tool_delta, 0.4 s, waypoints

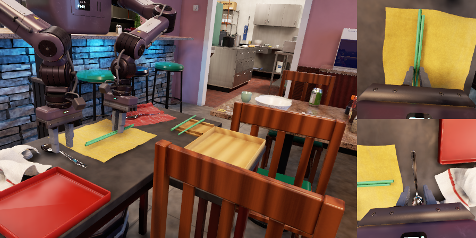R -305 340 672, 0 100 0, -49 0 -87, 35. L -184 343 834, -7 99 -12, -86 0 51, 15. Base. Camera 379, 3 33 94, 100 -8 0

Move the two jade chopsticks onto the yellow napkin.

R500499521499501500500 L498499519499500501495 B500500500
